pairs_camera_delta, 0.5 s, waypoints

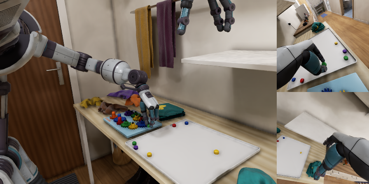R 182 -183 581, 8 96 27, 92 -17 35, 119, tips 21 -14 152, 30 130 154, 6 130 155. L 57 159 1056, 3 97 22, -60 -16 79, 6, tips 21 -38 153, 24 -74 155, 9 -55 84. Camera 518, -8 -96 -26

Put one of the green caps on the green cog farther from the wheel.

R: position x=+0 y=+0 z=+0 rotation rx=-0.1 ry=+0.0 rz=+0.0 thumb thumb_x=+0 thumb_y=+0 thumb_z=+0 index index_x=+0 index_y=+0 index_z=+0 | L: position x=-93 y=-24 z=+84 rotation rx=+0.4 ry=+3.9 rz=+1.7 grip=-6 thumb thumb_x=+1 thumb_y=-6 thumb_z=-1 index index_x=+0 index_y=+5 index_z=-1 middle middle_x=+0 middle_y=+0 middle_z=+0
